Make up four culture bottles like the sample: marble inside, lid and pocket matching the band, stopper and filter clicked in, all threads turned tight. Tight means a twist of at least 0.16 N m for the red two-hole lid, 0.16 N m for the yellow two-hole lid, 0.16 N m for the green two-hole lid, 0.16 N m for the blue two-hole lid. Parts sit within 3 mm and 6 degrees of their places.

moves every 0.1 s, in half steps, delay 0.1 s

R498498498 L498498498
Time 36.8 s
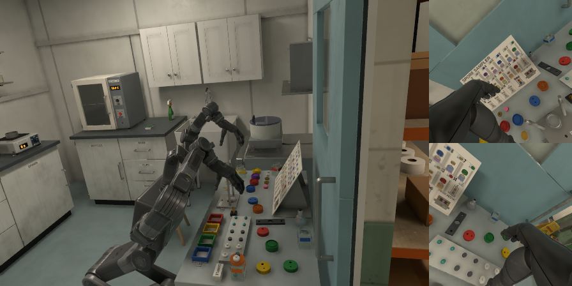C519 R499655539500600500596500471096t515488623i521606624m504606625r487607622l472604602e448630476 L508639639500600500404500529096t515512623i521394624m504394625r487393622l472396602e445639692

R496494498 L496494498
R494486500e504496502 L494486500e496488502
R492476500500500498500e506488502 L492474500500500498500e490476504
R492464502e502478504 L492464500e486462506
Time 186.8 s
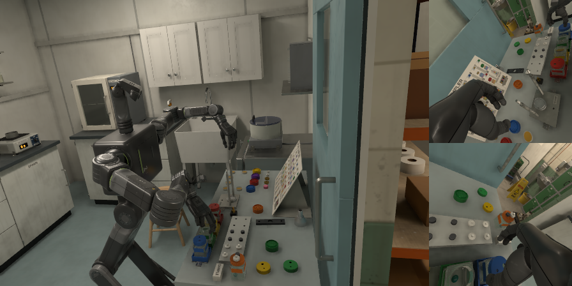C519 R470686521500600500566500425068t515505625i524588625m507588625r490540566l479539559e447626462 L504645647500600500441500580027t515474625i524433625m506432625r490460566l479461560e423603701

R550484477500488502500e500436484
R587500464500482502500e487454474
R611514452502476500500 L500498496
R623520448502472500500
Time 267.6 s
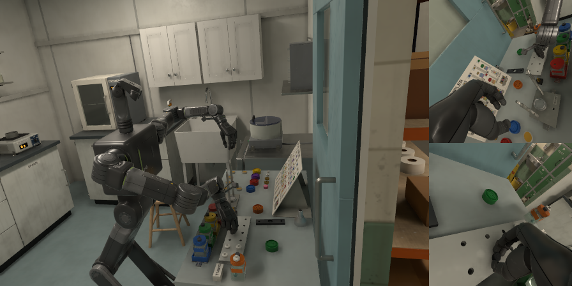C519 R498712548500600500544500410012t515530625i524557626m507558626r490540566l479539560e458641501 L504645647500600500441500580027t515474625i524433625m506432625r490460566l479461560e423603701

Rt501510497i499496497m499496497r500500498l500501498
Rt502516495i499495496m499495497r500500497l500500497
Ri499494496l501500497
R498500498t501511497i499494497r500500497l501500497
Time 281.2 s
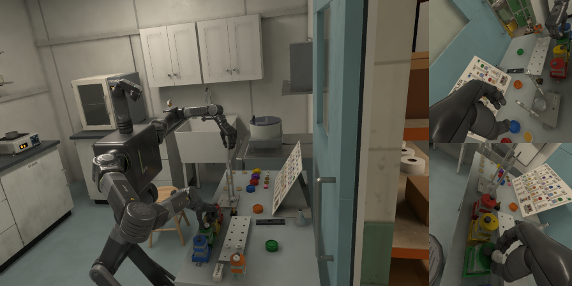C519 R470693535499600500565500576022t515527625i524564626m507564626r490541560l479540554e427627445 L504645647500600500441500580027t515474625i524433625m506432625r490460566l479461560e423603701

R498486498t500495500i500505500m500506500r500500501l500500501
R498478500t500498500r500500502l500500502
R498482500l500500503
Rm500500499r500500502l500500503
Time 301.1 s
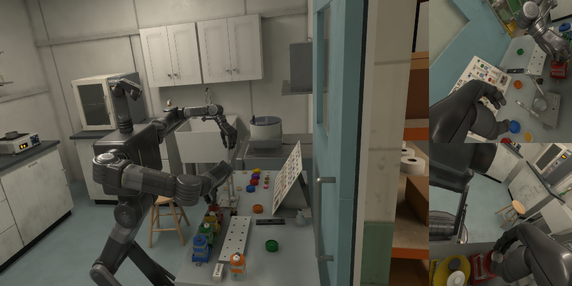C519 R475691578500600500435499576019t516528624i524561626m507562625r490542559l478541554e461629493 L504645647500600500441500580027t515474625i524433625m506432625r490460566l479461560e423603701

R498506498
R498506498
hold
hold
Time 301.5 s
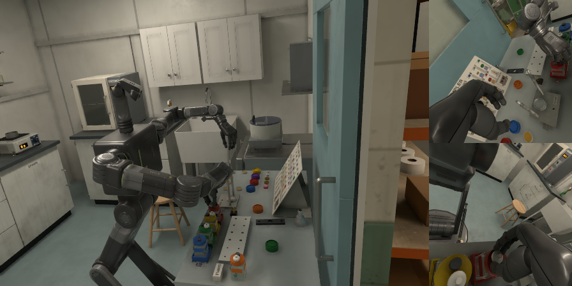C519 R475693578500600500435500576019t515527625i524560626m507562625r490542559l478541554e461630493 L504645647500600500441500580027t515474625i524433625m506432625r490460566l479461560e423603701

hold
hold
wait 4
R498500500t500504499i500498499m500499499
R498502500t500501500i500499500m500499500
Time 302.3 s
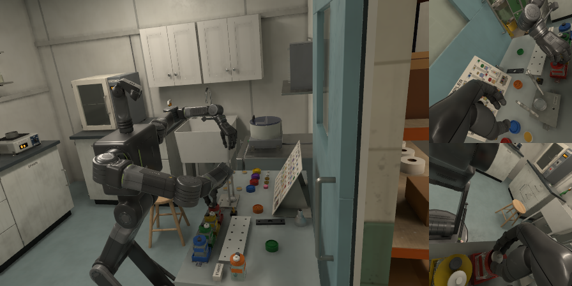C519 R475693578500600500435500576019t515527625i524560626m507562625r490542559l478541554e461630493 L504645647500600500441500580027t515474625i524433625m506432625r490460566l479461560e423603701

Rt500499500i500501500m500501500
Rt500498500i500502500m500502500
R498496498t500498500i500503500m500503500
R498494498t500497500i500503500m500503500
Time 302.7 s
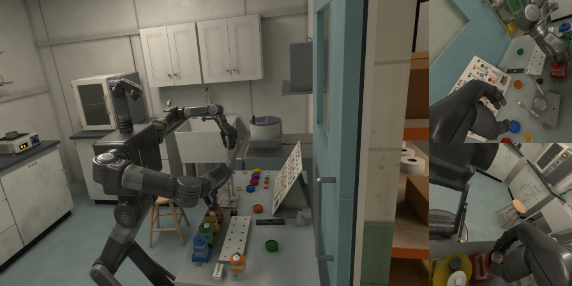C519 R475693578500600500435500576022t515526625i524561626m507563625r490542559l478541554e461630494 L504645647500600500441500580027t515474625i524433625m506432625r490460566l479461560e423603701

R500484498t500496500i500508500m500505500r500500502l500500502
R500478498t500498499r500500503
R500480498t500501499i500504499r500501503
Rr500500502l500500502
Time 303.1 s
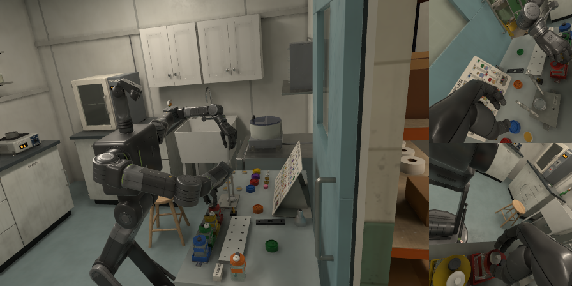C519 R475691578500600500435500576031t515522625i524568626m507568625r490542561l478541555e461629493 L504645647500600500441500580027t515474625i524433625m506432625r490460566l479461560e423603701

Rt500502500r500500502
Rr500500502
Rr500500502l500500501
R498500498t500504500i500496500m500495500r500498503l501498503
R498502498t500504500
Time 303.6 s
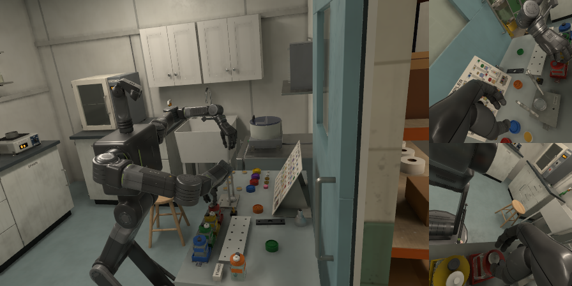C519 R476690578500600500435500576029t515524624i524569625m507569625r490542564l478541557e461628493 L504645647500600500441500580027t515474625i524433625m506432625r490460566l479461560e423603701

Rt500504500i500496500m500495500r500499501
R500502498t500504500i500496500m500495500
Rt500504500i500496500m500495500
Rt500504500i500496500m500495500
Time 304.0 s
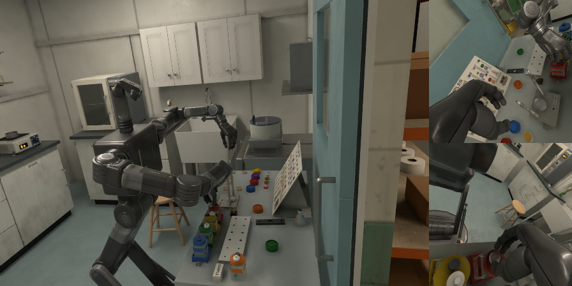C519 R476690578500600500435500576020t515529624i524564625m507563625r490540566l479539560e461629493 L504645647500600500441500580027t515474625i524433625m506432625r490460566l479461560e423603701

Rt500504500i500495500m500495500
Rt500504500i500495500m500495500
R498500498t500504500i500495500m500501500
R498504498t500499500i499495500
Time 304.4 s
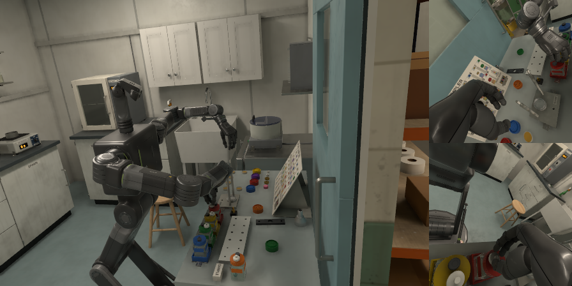C519 R476691578500600500435500576010t515533624i524559625m507557626r490540566l479539560e461629493 L504645647500600500441500580027t515474625i524433625m506432625r490460566l479461560e423603701

R498510498i499495500
R496516498i500495500
R496522496t500504499i500499499m500498499
R496530496t500510498i499498498m499495498r500500498l500500498
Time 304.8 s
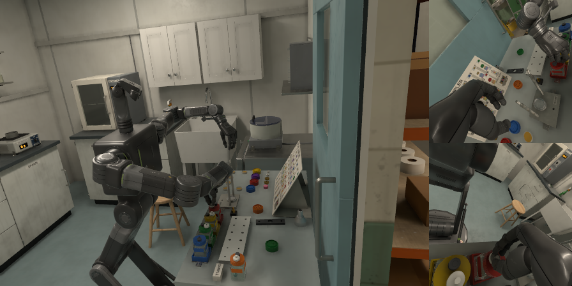C519 R475691578501600501435500576008t515533624i524553626m507559625r490540566l479539560e461629493 L504645647500600500441500580027t515474625i524433625m506432625r490460566l479461560e423602701

R496532496t501512497i499498498r500500497l501500497e500510506
R496530496t502512497m499495498
Rt502513497i499496499m500494498r500500497l501501497
Rt502514496i499495498r500500497
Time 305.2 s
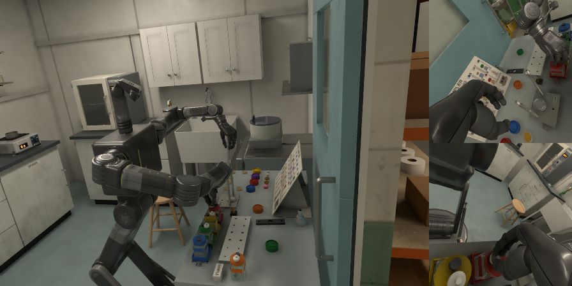C519 R475692578502600501435501576007t514534624i524554625m506559625r490540564l479539557e461629493 L504645647500600500441500580027t515474625i524433625m506432625r490460566l479461560e423603701

hold
R496528496m500493497r500500498l500500498 Lt500502500i500498500m500498501
R498512498t502509498i499499499m500497498r499500500l501500500 Lt500508500i500492500m500492501
R500498498t501500500i500507501m500504500r500500502l500500502 Lt500510500i500490500m500490500
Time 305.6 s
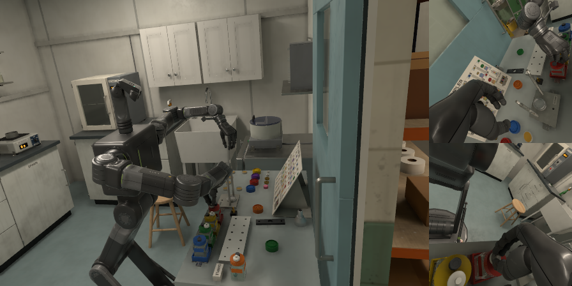C519 R475692578502600500435501576007t514534624i524554625m506559625r490540561l479540555e461629493 L504645647500600500441500580029t515475625i524432625m506431625r490460566l479461560e423603701

R500494500t501493501i501512501m500508500r500500504l500498503
R498492498t501491501i501513501m500508500r500500504 L500498494
Rt500490501i500509500r500500502l500499502 L502500478500498500500m500499500
R498492496t500496500i499503500m500502500r500500502 L509504458500494500500
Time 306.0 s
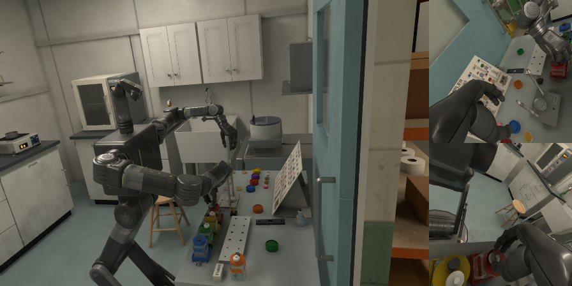C519 R476691578500600500435500576023t515528624i525566626m506567625r490540564l479538558e461629493 L504645647500600500440500580047t515484625i524422625m506422625r490460566l479461560e423603701

R500480498 L522514426500490500500
R500466494500502500500l500501501 L530526397500486500500
R495462470500512500500 L533534375500484500500
R489466440500522500500e483474430 L529536367500482498500
